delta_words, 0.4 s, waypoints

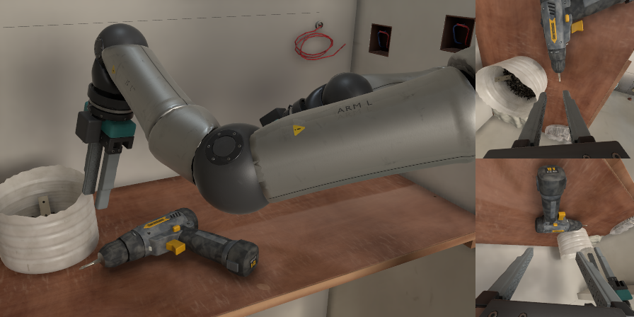R -15 312 684, -74 62 27, -52 -26 -81, 80. L -218 326 630, -28 96 4, 66 22 -72, 30. Camera 1251, 0 39 92, 100 0 0

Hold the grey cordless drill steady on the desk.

R down 91 L down 90
